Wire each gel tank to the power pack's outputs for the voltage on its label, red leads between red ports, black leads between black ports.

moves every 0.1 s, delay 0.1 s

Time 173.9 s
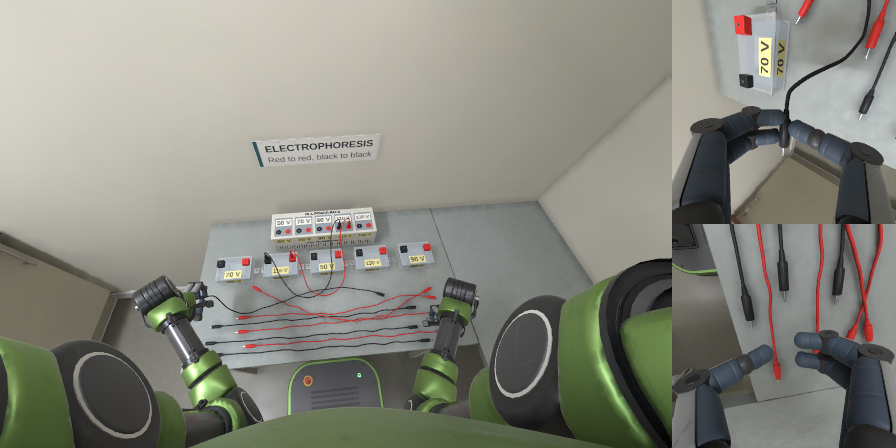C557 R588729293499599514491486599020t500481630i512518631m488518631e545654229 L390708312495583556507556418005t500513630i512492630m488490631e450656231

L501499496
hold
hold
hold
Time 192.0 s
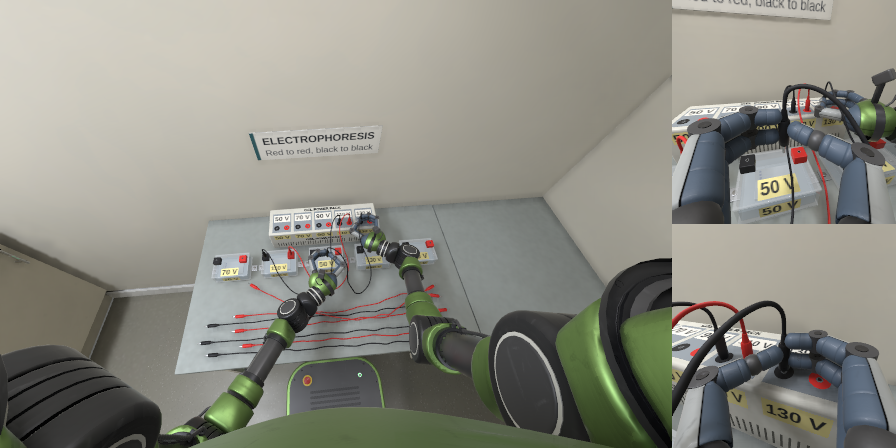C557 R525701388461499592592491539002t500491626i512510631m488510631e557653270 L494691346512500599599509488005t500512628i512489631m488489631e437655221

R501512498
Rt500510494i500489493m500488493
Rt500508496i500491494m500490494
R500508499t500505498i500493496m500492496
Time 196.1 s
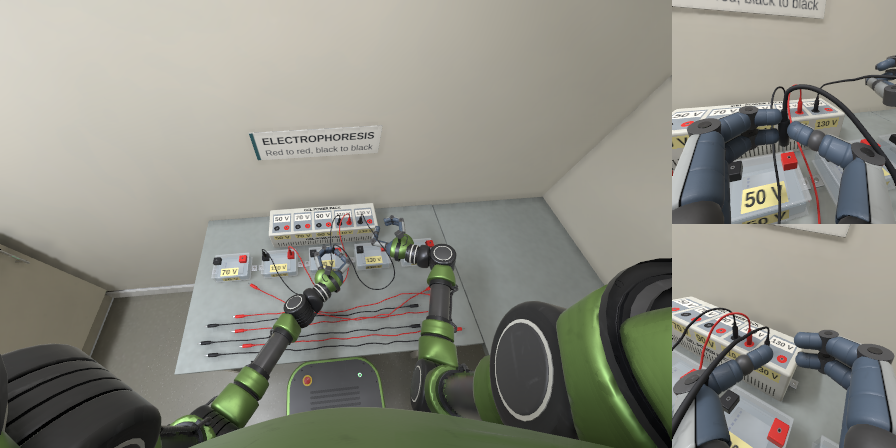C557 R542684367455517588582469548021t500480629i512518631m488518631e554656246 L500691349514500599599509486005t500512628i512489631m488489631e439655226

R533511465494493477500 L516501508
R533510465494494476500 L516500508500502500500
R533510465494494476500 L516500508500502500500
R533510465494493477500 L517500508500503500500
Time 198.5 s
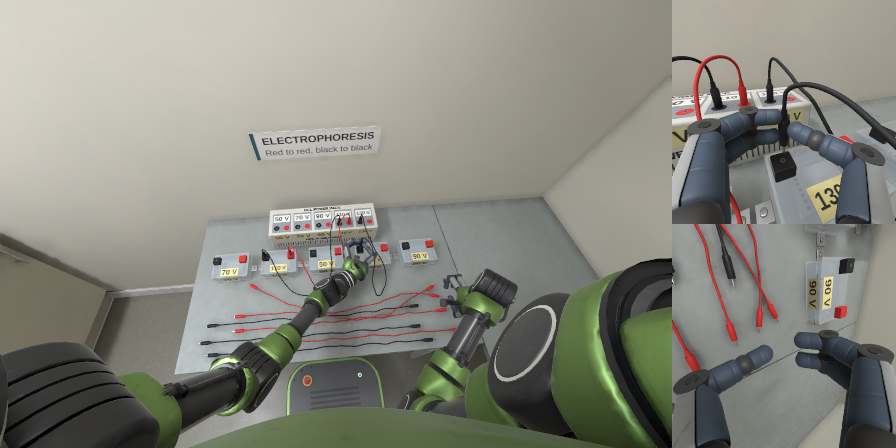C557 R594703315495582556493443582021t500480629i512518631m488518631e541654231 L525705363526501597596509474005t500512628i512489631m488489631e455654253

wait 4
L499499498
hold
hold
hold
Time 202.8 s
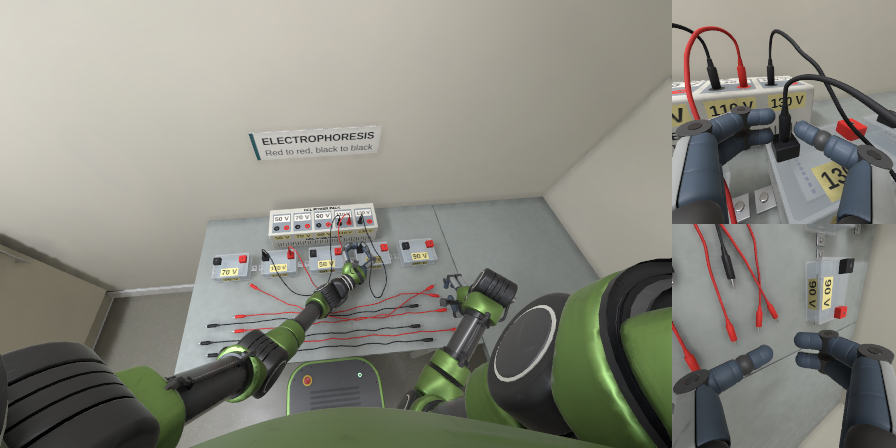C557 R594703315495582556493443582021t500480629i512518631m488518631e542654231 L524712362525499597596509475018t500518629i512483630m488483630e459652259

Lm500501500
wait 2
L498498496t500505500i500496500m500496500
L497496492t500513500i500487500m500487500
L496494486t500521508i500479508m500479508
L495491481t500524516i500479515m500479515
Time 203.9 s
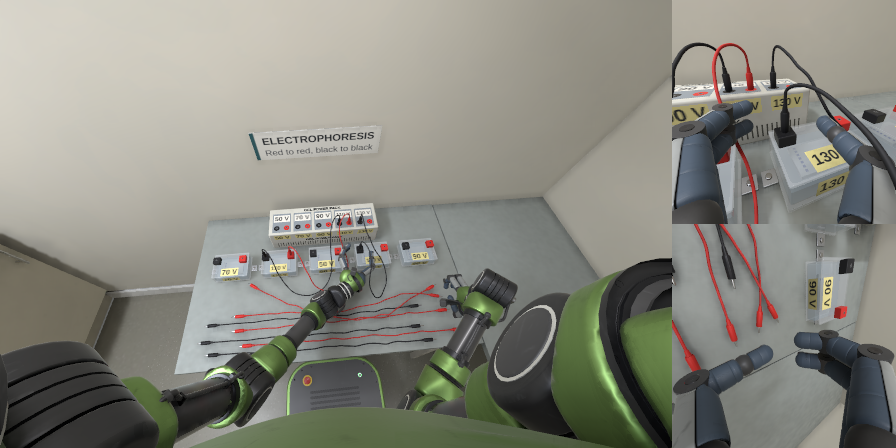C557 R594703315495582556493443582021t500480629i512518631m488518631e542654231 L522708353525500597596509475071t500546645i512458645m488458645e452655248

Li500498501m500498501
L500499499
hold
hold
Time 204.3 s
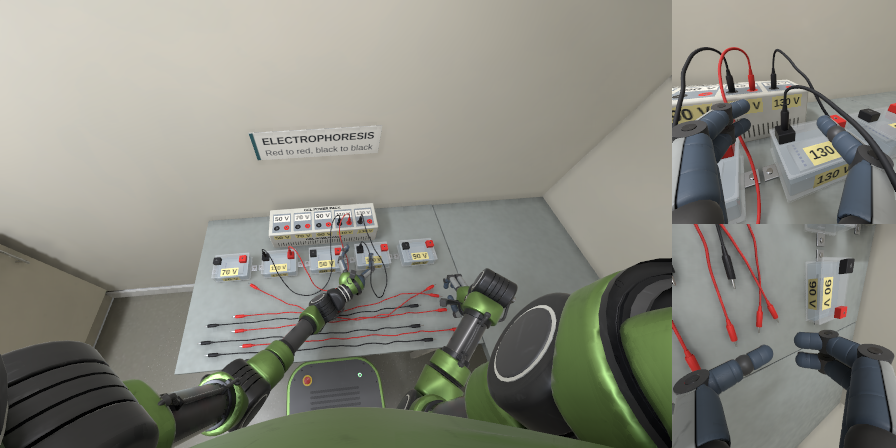C557 R594703315495582556493443582021t500480629i512518631m488518631e542654231 L522708352525499597596509475074t500546646i512455647m488455647e450656245

R499497498 L499497499
R499490498e500491499 L499490499e500492500
R499481498e500482499 L499482499e500482500
R500475499e500474500 L499475499e500474501
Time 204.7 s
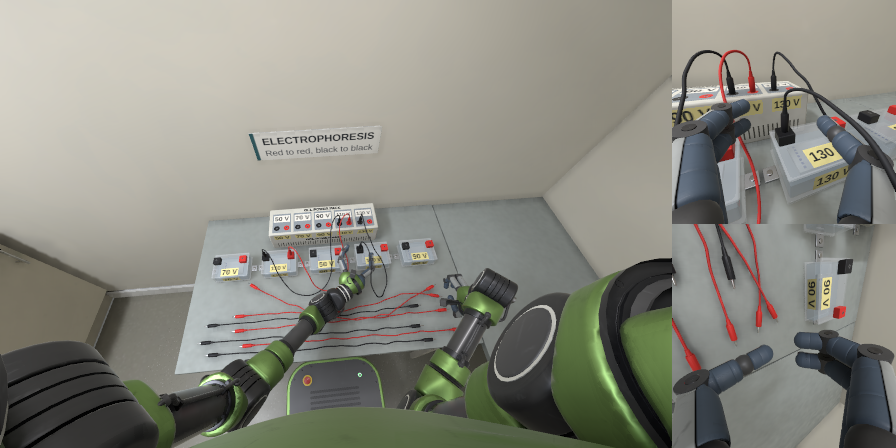C557 R594702315495582556493443582021t500480629i512518631m488518631e542655231 L522707352525499597596509475074t500546646i512455647m488455647e450657245

R500475499e500474500 L500475499e501473501
R500480499e500479500 L500480499e500479501
hold
hold
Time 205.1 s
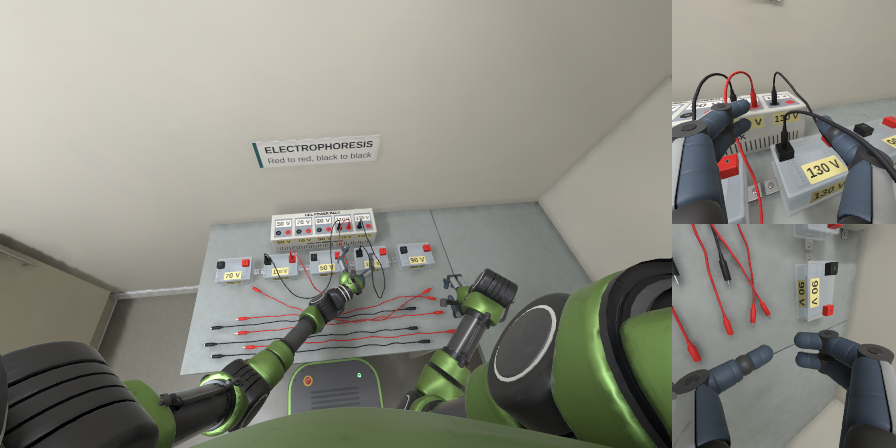C557 R594703315495582556493443582021t500480629i512518631m488518631e542655231 L522708352525499597596509475074t500546646i512455647m488455647e450656245

hold
hold
hold
hold
Rt500501500i500499500m500499500 L500490497
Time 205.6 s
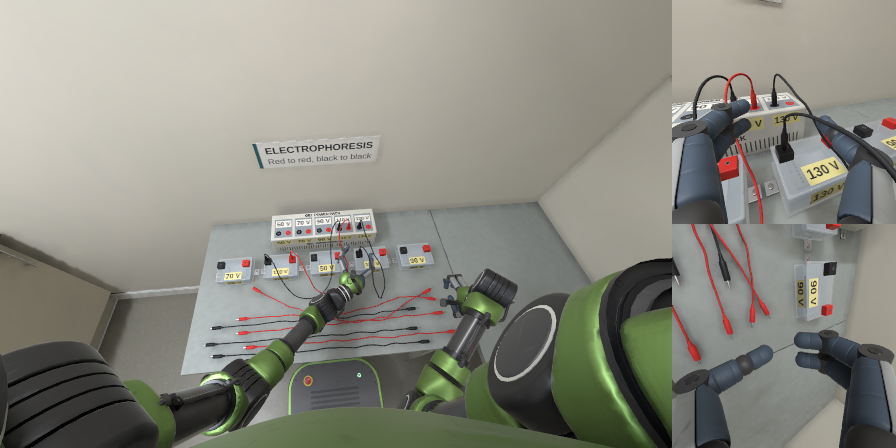C557 R594703315495582556493443582021t500480629i512518631m488518631e542654231 L522708352525499597596509475074t500546646i512455647m488455647e450656245

Rt500502499m500498499 L499480494500501500500
R499500499t500501500i500499500m500499500 L494469491500502501500
R499501500499499499500t500503499i500498499m500498499 L486466487500503503500
R498503501497497498500t500500501i500499500m500499500 L472478483499505508500
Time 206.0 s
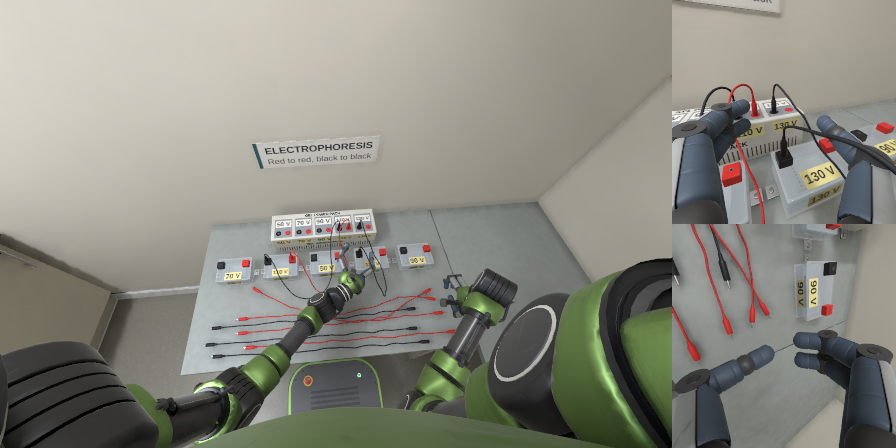C557 R594703315494582556493443582018t500482629i512517631m488517630e541654231 L521701350527500596596510474074t500546646i512455647m488455647e447656241

R498505503495496498500 L460495479498508513500
R498507504494495498500 L452508477496510517500
R498508504494495498500 L449513477494512519500t500503500i500497500m500497500
R499508504494495498500 L450513478492512520500t500512499i500489500m500489500
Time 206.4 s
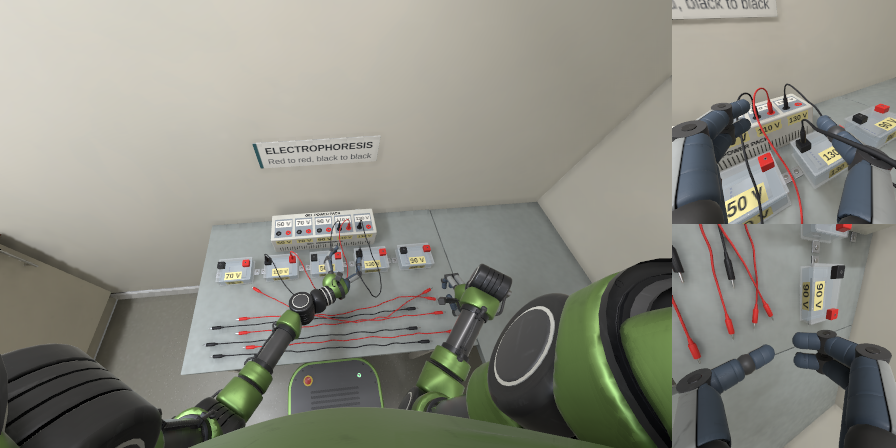C557 R593705316494586551488448585017t500482630i512517630m488516630e544654232 L509699344535507593591522464074t500546646i512455647m488455647e440656228

R498508504494495498500 L452512480491512520500t500514499
R498508504494495498500m500501500 L454510480491511521500t500513499i500492500m500492500
R498507504494495498500 L455508481491511521500t500504500
R499507504494495498500 L455506481491511521500t500499501
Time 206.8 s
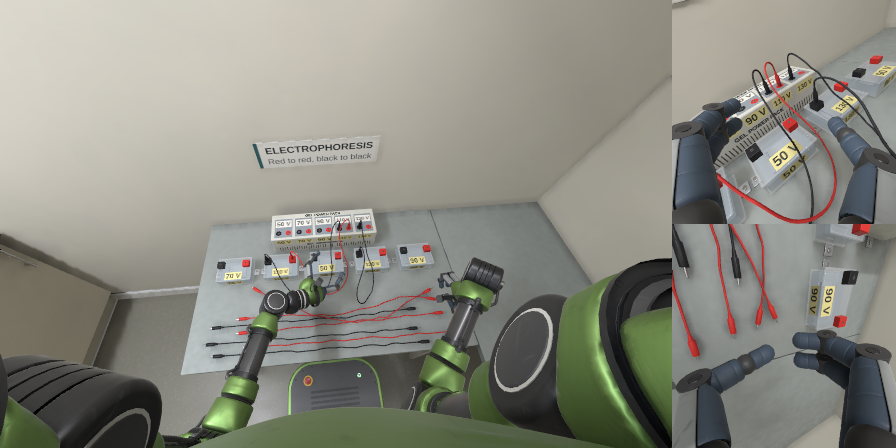C557 R593708318493589545481455587017t500482630i512517630m488517630e547655235 L492703337544525586577538449098t500560645i512445647m488445647e441654218

R499507503494495499500 L455505482491511520500t500496501
R498507503495495499500 L456505482491510520500t500497500
R498507503495496498500 L456505482490510520500
R498507503495496498500 L457504481490510520500
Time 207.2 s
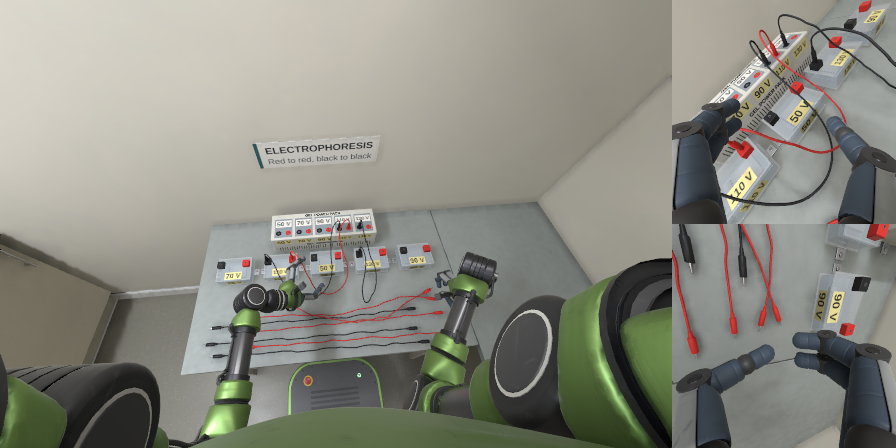C557 R592711319492592538476461589018t500482630i512517630m488517630e549656238 L477706330546545577560548436095t500557646i512445647m488445647e446654215

R498506503495496498500 L457504482490511520500
R498506503495495498500 L457505483490511520500
R498507503495495498500 L457506484491511520500
R498507503495495498500 L457507485491511520500
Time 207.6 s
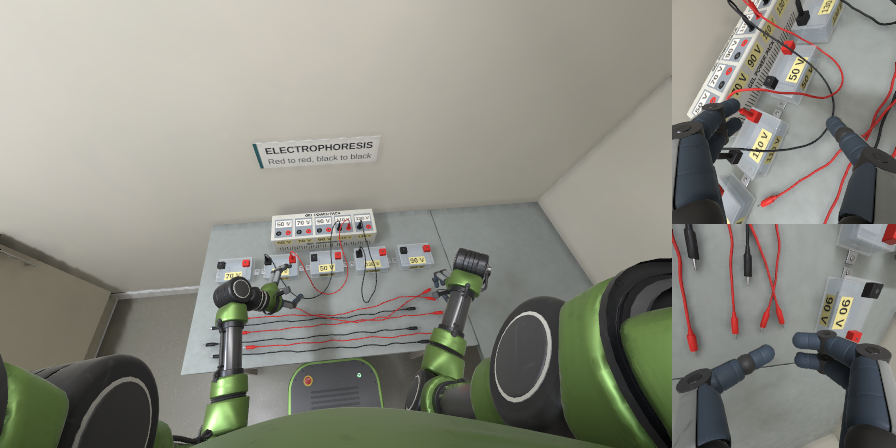C557 R592713320493594532470467590018t500482630i512517630m488517630e551656240 L462708324542564565540551424095t500557645i512445647m488445647e449654217

R498507503495495499500 L458509486491511521500
R498507503495495499500 L458510487491511521500
R498507503495496499500 L458511487491511521500
R498508504495496498500 L458512487491511520500
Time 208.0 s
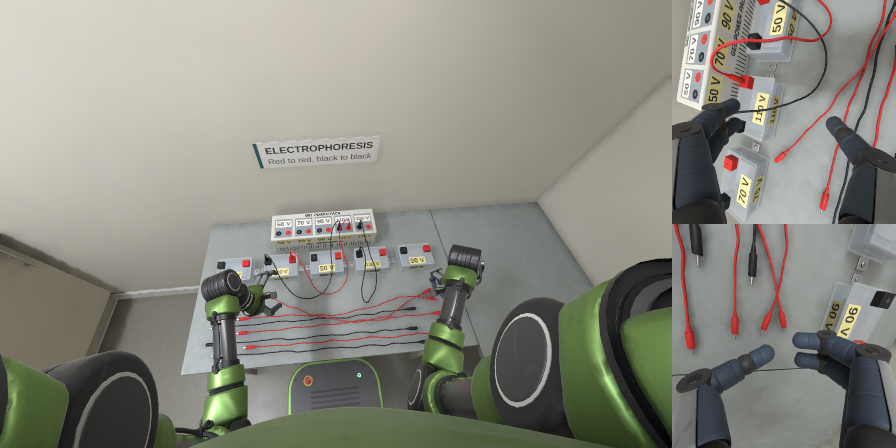C557 R591716321492596526464473589018t500482630i512517630m488517630e553656243 L447712318532579552518549415095t500557645i512445647m488445647e449655221

R497510506494496498500 L458513488490511520500
R497514508494495498500 L458515488490511520500
R497518512494495499500 L458517489489511520500
R497525512493496498500 L463522492488510518500
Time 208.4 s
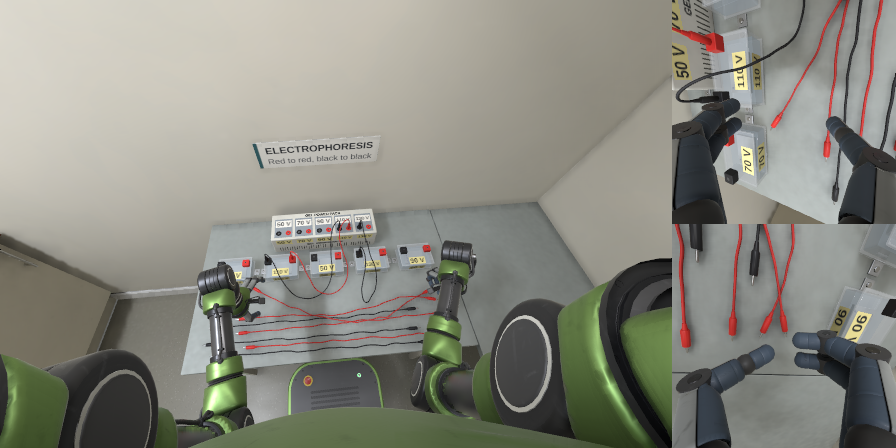C557 R590720323493598519459480589018t500482630i512517630m488517630e555656248 L432717314517590539496541409095t500557645i512445647m488445647e449655225

R497530512492497498500 L469527497486509515500
R497531508491498497500 L480529502486506510500
R498528504492499497500 L490527507488503507500
R499519500495500497500 L497519506492501503500
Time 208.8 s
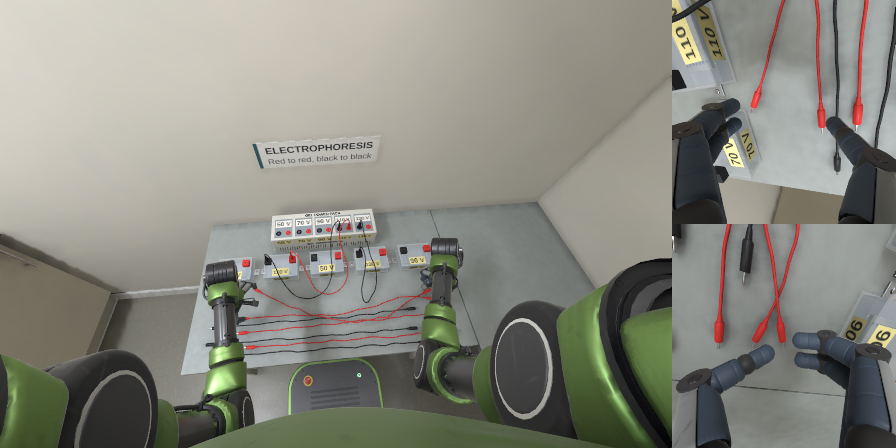C557 R589730327495599509456490589018t500482630i512517630m488517630e558656256 L421726312505597524482524405095t500557645i512445647m488445647e446656232

hold
hold
R500500498500500500500
hold
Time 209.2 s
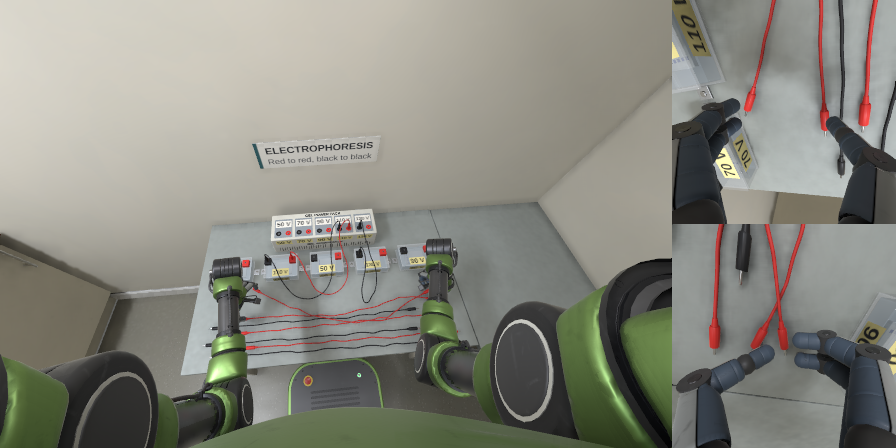C557 R589734327497600506456494589018t500482630i512517630m488517630e559655259 L421730313504598518482519404095t500557645i512445647m488445647e445656238

hold
hold
hold
hold
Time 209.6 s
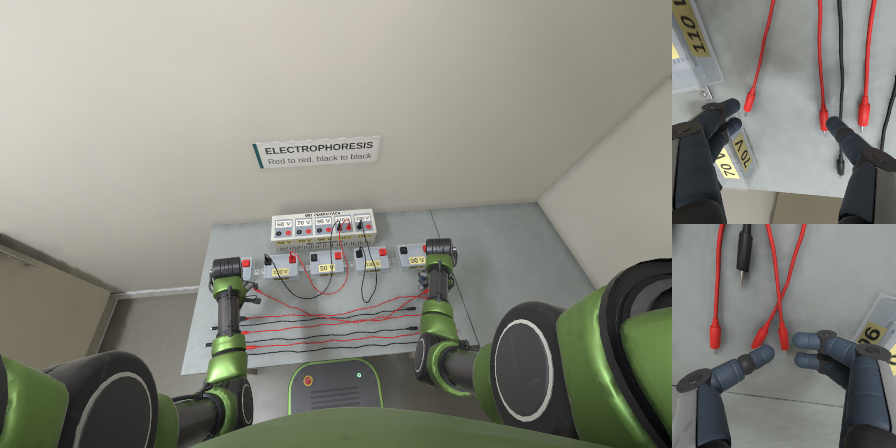C557 R589734327497600505456494589018t500482630i512517630m488517630e559655259 L421730313504598518482519404095t500557645i512445647m488445647e445656238

Rt500501499 L502500509498500501500
R500501499t500505497i500497499m500497499 L504501518497500501500
R500509500499499499500t500502500i500498500m500498500 L504505521495500501500
R501518502498498499500t500505497i500496498m500496498 L502509515494500501500
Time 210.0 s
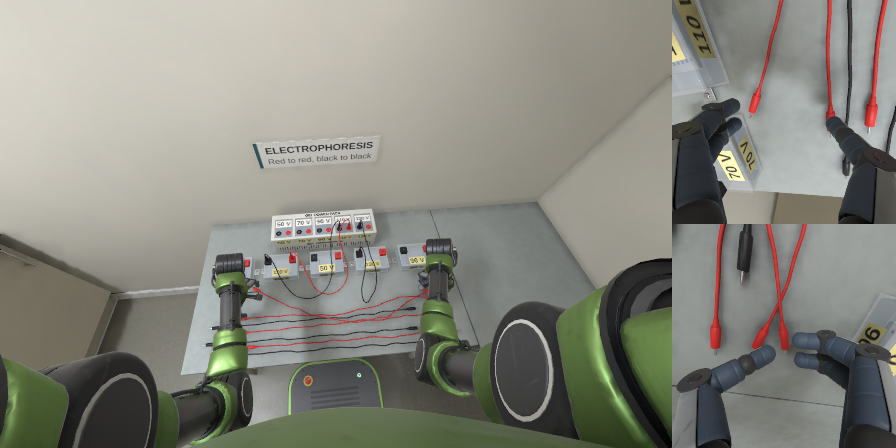C557 R589734327497600506456494589015t500484628i512516630m488516630e559655260 L422730317503599516481516403095t500557645i512445647m488445647e444656241

R501522502497498498500t500499502i500500501m500499501 L501512507494500501500
R500520502t500499501 L500512502494500501500
R498514503498499499500i500501501 L500512500494500501500
R497509505 L500513499494500501500
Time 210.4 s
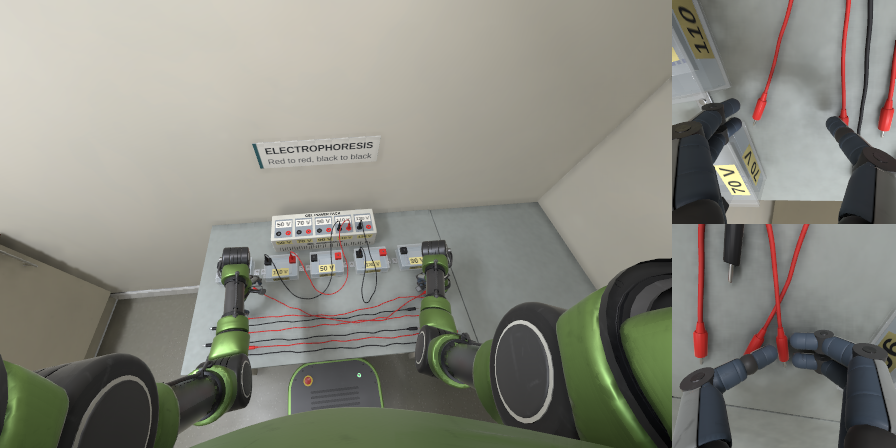C557 R589741327499600502454497589013t500485629i512515631m488515631e560655263 L422734319502600509481509402095t500557645i512445647m488445647e442655249

R497509504 L500512499495500501500
R498510502 L500511499496500501500
R499508501 L500507500497500501500
hold
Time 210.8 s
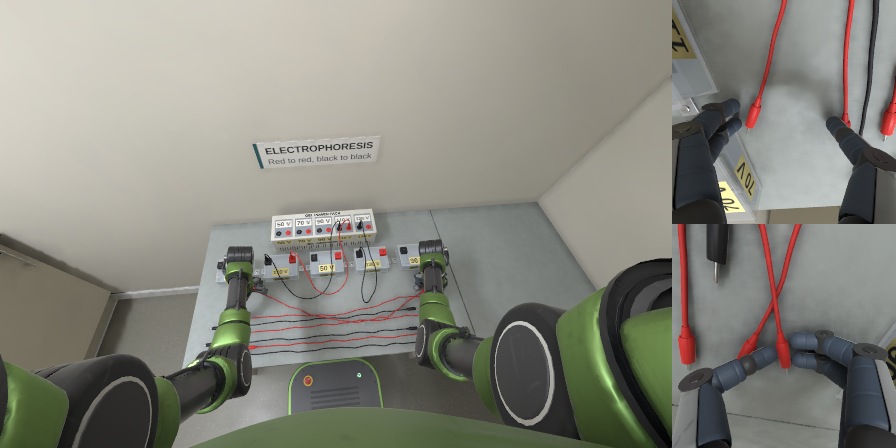C557 R589743329499600501453498589013t500485628i512515631m488515631e560654267 L422738320500600503481503402095t500557645i512445647m488445647e442655255

hold
Rt500498503 Lt500495500i500503500m500503500
Lt500494500i500509500m500509500
Rt500498504i500501501 Li500504500m500504500
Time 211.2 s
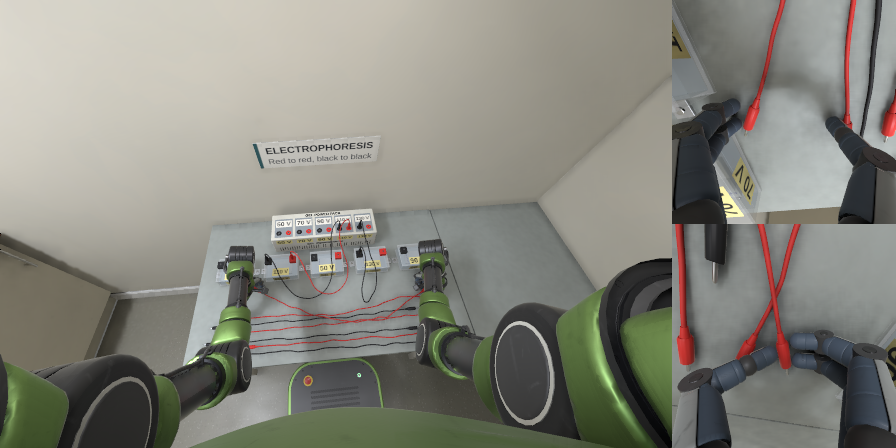C557 R589744330499600501453498589012t500485627i512514630m488515630e561654268 L422739320500600502481502402092t500555645i512446647m488446647e441654257

Lt500494500i500504500m500504500
Rt500497505m500501501 Lt500498500m500501500
Ri500501501 Lt500490500i500507500m500507500
Lt500498500i500503500m500503500
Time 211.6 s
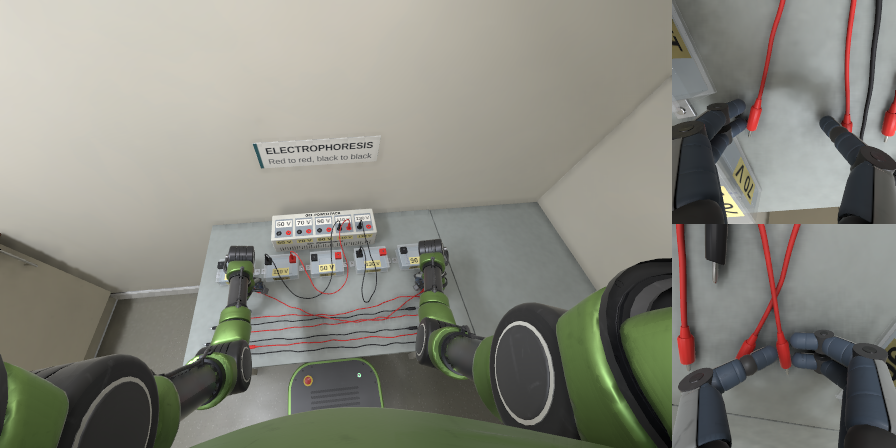C557 R589743330500600501454499589012t500485628i512515631m488515631e561654268 L422739320500600502481502402081t500549645i512451647m488451647e441654257

Rt500496505 Lt500489500i500507500m500507500
Ri500501500 Lt500485498i500511499m500511499
Rt500496505 Lt500497500i500502500m500502500
Lt500503497i500501497m500501497
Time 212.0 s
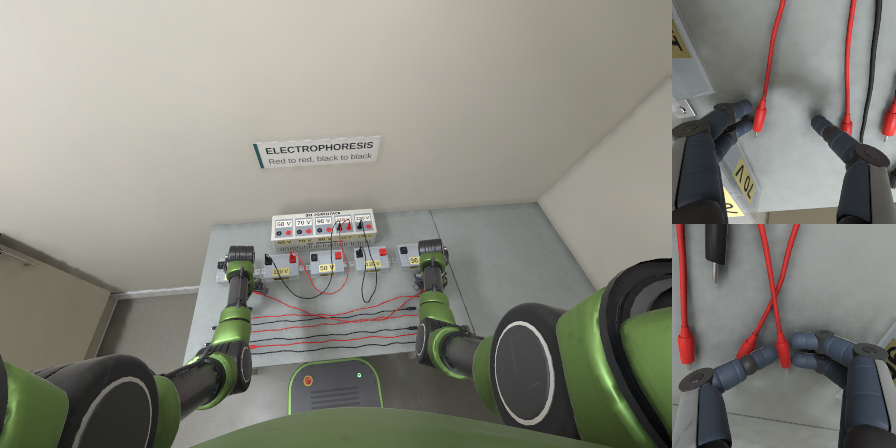C557 R589743330500600501454499589013t500485628i512515631m488515631e561654268 L423739320500600502481502402059t500536645i512460646m488460646e442654257

Rt500496506 L501501500t500502499i500501499m500501499
Ri500499500 L501502500t500503496i500500496m500501496
Rt500495506 L501503500t500497500i500502500m500503500
Rt500495505 L501504500t500489498i500509499m500509499
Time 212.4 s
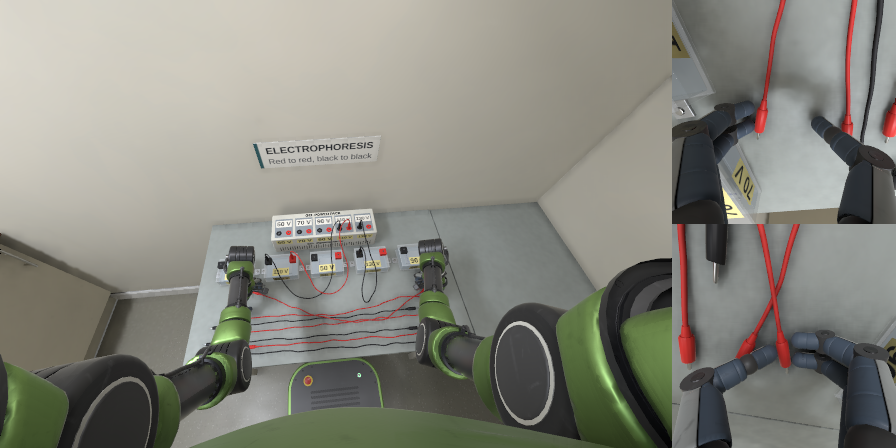C557 R589743330500600501454499589013t500485629i512515631m488515631e561654268 L423739320500600502481502402062t500539642i512461644m488460644e442654257

L501504500t500498495i500502495m500502495
L501505500t500494498i500504499m500504499
L501505500t500488496i500508498m500508498
Rt500494505 L501504500t500484494i500513496m500513496
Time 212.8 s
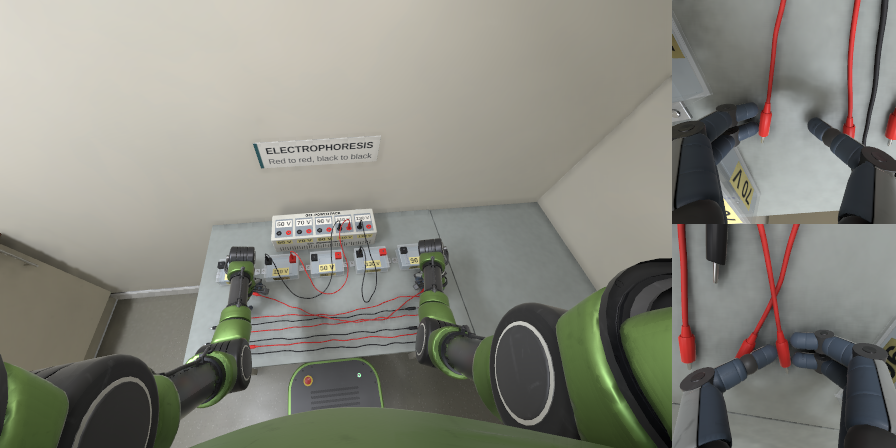C557 R589743330500600501454499589013t500485630i512515631m488515631e561654268 L423740320500600502481502402052t500534639i512465641m488465641e441654258

L501507499t500478490i500518494m500518494
L500508499t500486492
Lt500484482i500517484m500517484
Lt500501498i500506494m500506494
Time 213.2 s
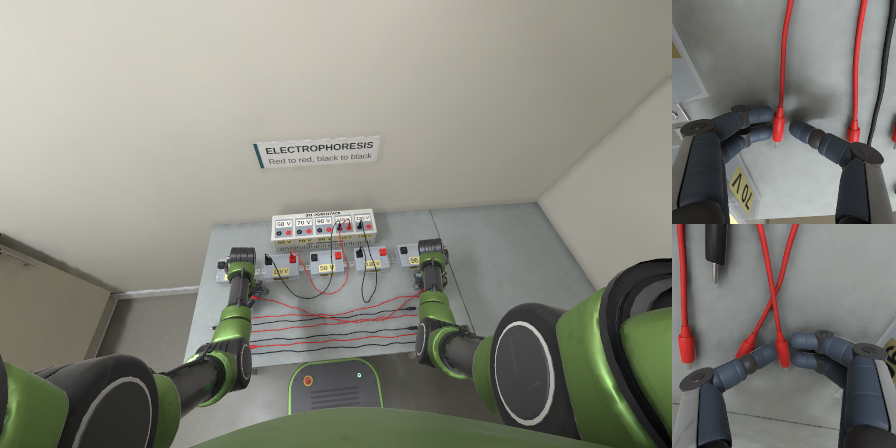C557 R589743330500600501454499589013t500484630i512515631m488515631e561654268 L423742321500600502481502402013t500513630i512482636m488482636e441654258

L501501499t500505501i500501496m500501496
Lt500509506
Lt500506504i500497501
Rt500494505 Lt500502501m500499501
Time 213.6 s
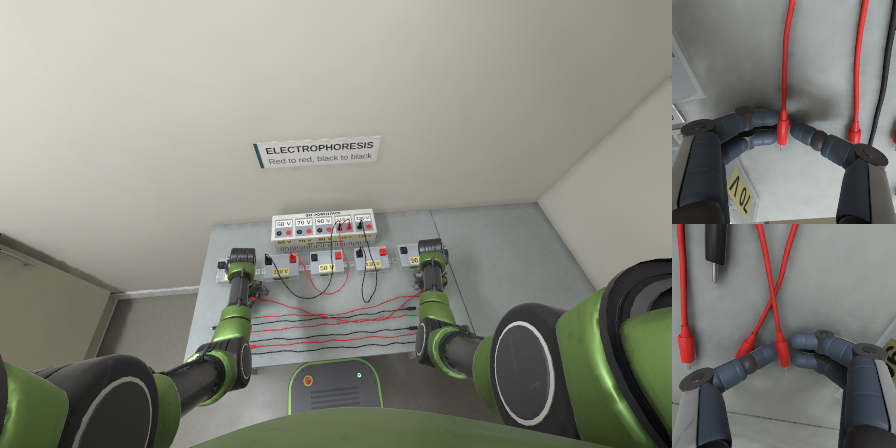C557 R589743330500600501454499589014t500484630i512515631m488515631e561654268 L423743320500600502481502402012t500516629i512486630m488486630e441654258

Li500499501m500499501
hold
R500508498 Lt500499500
hold
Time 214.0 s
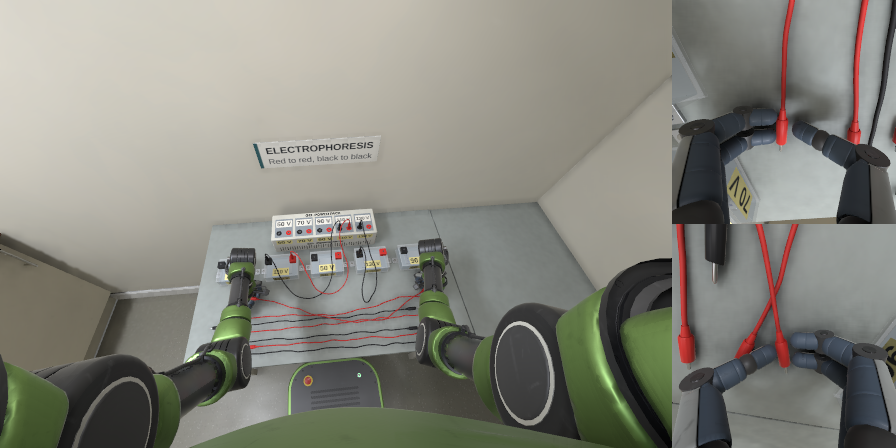C557 R589743330500600501454499589014t500484630i512515631m488515631e561654268 L423743320500600502481502402015t500517630i512485630m488485630e441654258

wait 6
Rt500494505
Rt500494504 L502500500
hold
hold
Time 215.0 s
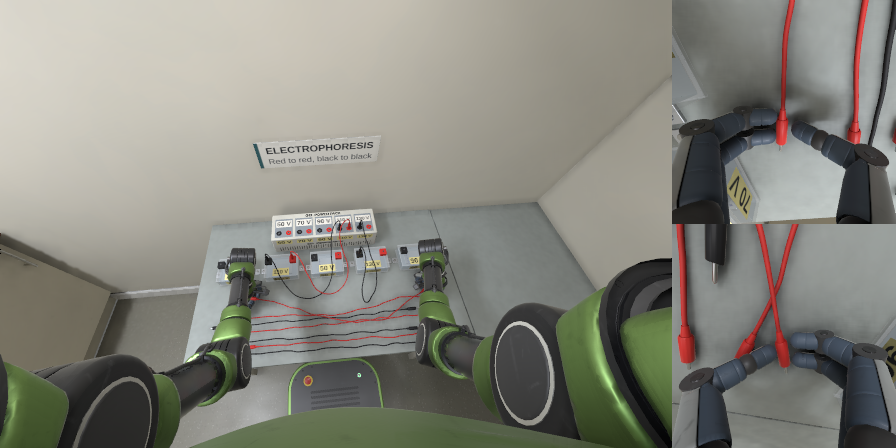C557 R589743330500600501454499589014t500484630i512515631m488515631e561654268 L423743320500600502481502402014t500516630i512485631m488485630e441654258

L502500500
hold
hold
Rt500494505
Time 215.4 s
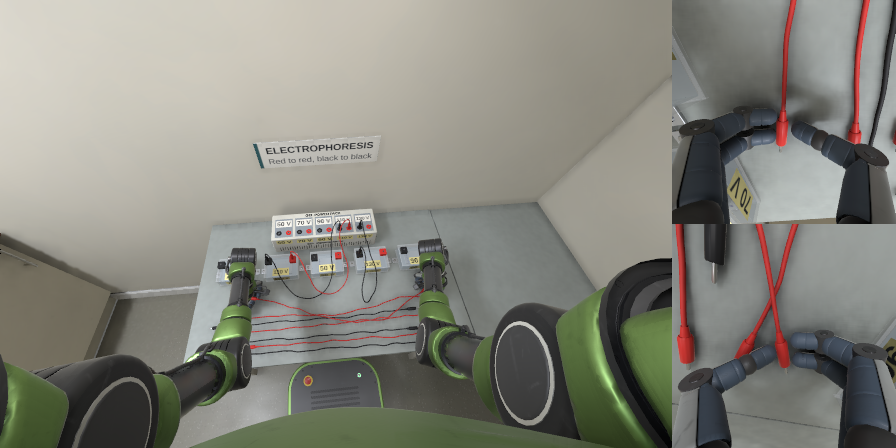C557 R589743330500600501454499589014t500484629i512515631m488515631e561654268 L423743320500600502481502402014t500516630i512485631m488485631e441654258

hold
L501500500500499500500
L501500502500498500500
L501503502
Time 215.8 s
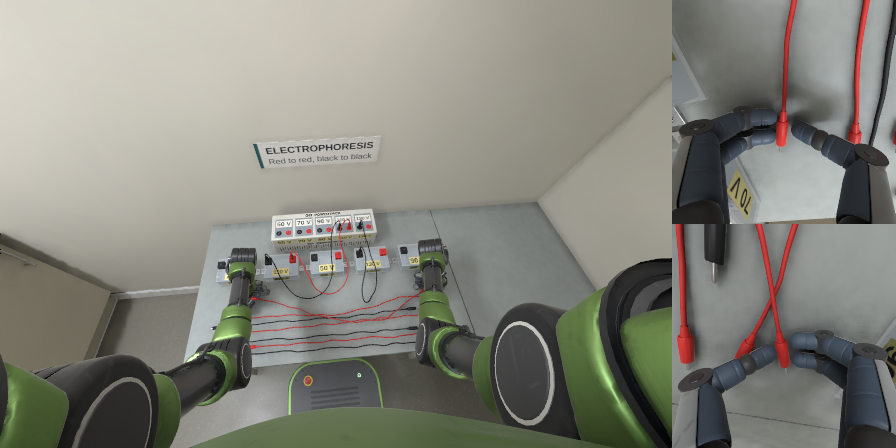C557 R589743330500600501454499589014t500484629i512515631m488515631e561654268 L423743320500600502481502402014t500516630i512485631m488485631e441654258

L501507502t500501500
L501508501500499500500t500501500
Rt500500504i500496500m500495500 L501508501t500497501i500504500m500504500
Rt500504502i500495500 Li500505500m500505500
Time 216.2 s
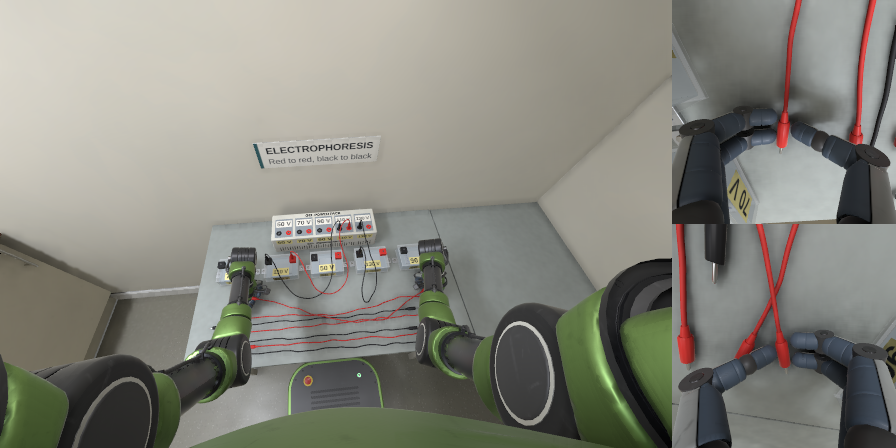C557 R589743330500600501453499589013t500484629i512515631m488515631e561654269 L423744321500600501483501401013t500515628i512485630m488485630e441653260

Rt500504501i500495500m500494500 Lt500498502
Rt500499501m500499500 Lt500503503i500504501m500499501
Rt500501500i500498499m500498499 Lt500502502i500499500m500501500
Rt500503499i500497498m500497498 Lt500499500i500501499m500502499
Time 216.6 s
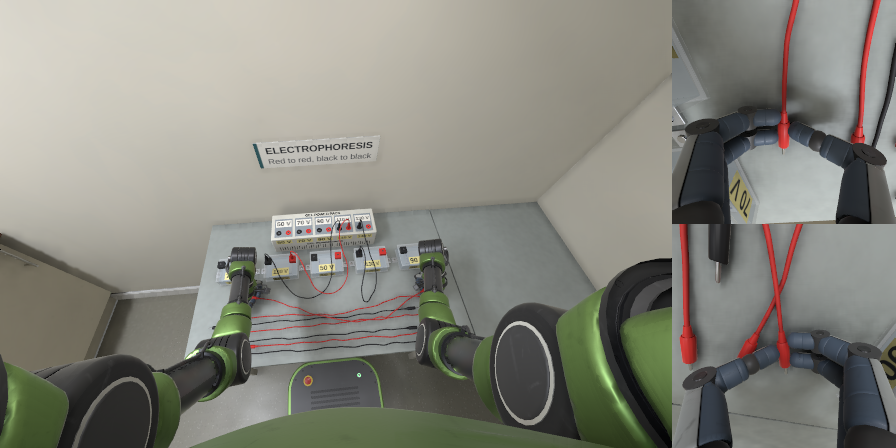C557 R589743330499600501453498589007t500487629i512512631m488512631e560654269 L423744322500600502484502401007t500513627i512489630m488488630e440653261

R499506500t500504499i500497498m500496498 L500506499t500497500i500502499m500503499
R499501500 L500501499501500500500
R499496500 L500496499
R499491500 L500491499502500500500
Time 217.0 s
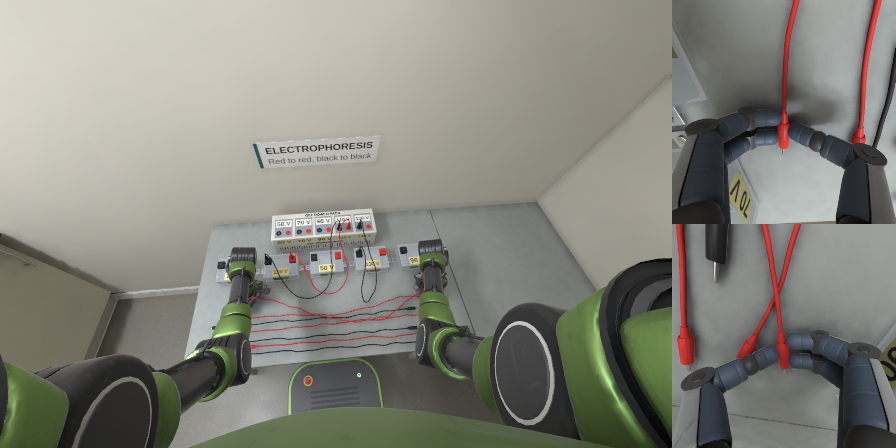C557 R589743330499600502453498588007t500487628i512511630m488511630e560654268 L423744321500600502484502401006t500512627i512489629m488488630e440653260

R499487499 L500487499
R500485498 L500485498
R500486497 L500486497501500499500
R500490498 L500490499t500497499i500503499m500504499
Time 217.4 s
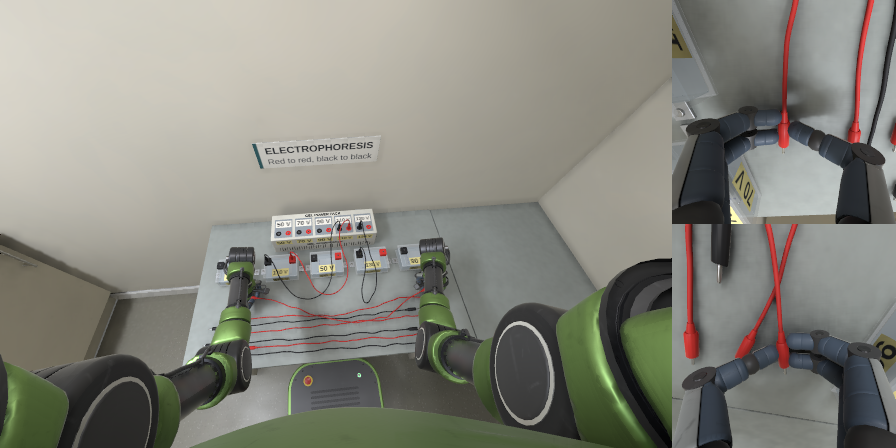C557 R588740329499600502453498588007t500487629i512511630m488511631e560654264 L423740320500600503484503401006t500512628i512489630m488489630e441654255

hold
L500499500
Lt500496498
hold
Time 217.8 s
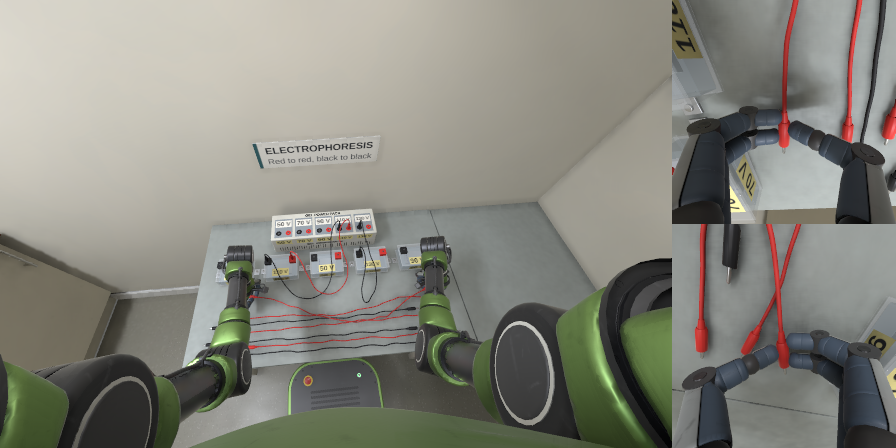C557 R588738329499600502453498588007t500487629i512511630m488511631e560655264 L423738321501600504484504401006t500513629i512490630m488489631e441654255

hold
Rt500504497m500497499
hold
R500500499 L499500498
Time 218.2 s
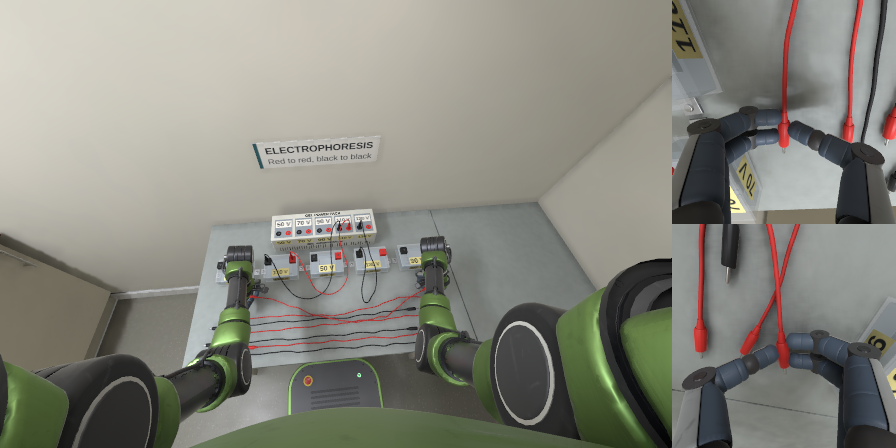C557 R588738329499600502453498588007t500487629i512511630m488511631e560655264 L423738320501600504484504401006t500512628i512490630m488489631e441654255

R500501499
hold
L499500499
hold
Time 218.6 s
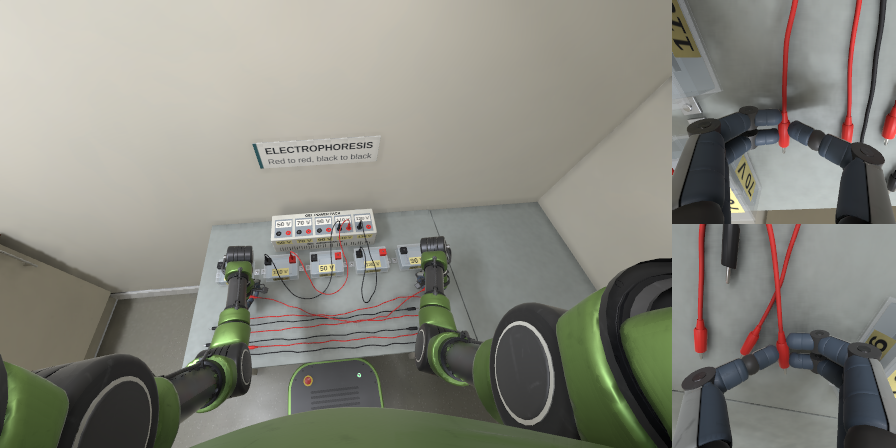C557 R588738329499600502453498588007t500487628i512511630m488511631e560654264 L423738320501600504484504401006t500512628i512490630m488489631e441654255

hold
R501494499503500501500 L500495499504500500500
R500487498505500503500 L501489498508500499500
R499478493508502506500 L506482494512498496500
R496471489511504509500 L512476490515496493500
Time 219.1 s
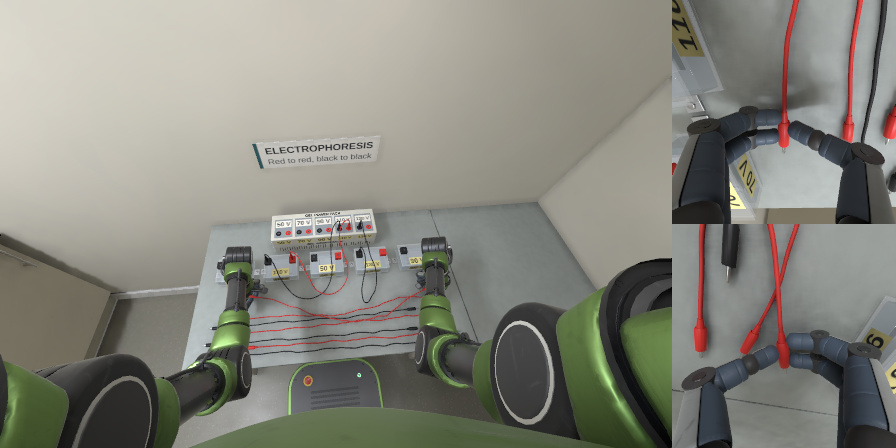C557 R589737329498600504453495588007t500487628i512511630m488511631e559655262 L423737320501600507484507402006t500512628i512490630m488489631e442655252

R493466484513507511500 L521472485517493490500
R489464484514508513500 L528470484518491488500
R486466489514509515500 L533469485516489486500t500495497
R483470496513509517500 L534470489515488484500
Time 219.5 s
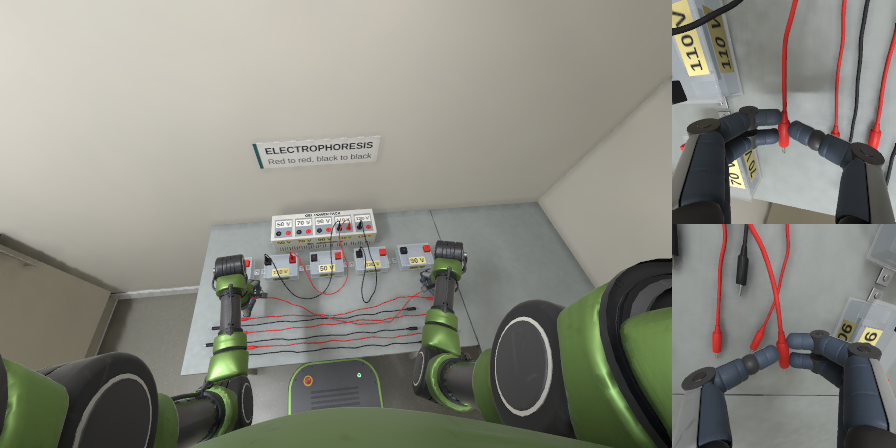C557 R586726325487597518461478589007t500487628i512511630m488511631e556656251 L429728317509596526492527404006t500512628i512490630m488489631e445656236

R482476507512510518500 L535472495513488482500
R481482516511511519500 L535476500512488481500t500497499m500504498
R481486523510512520500 L535480504512488481500
R481489526509512520500 L534485507512488482500
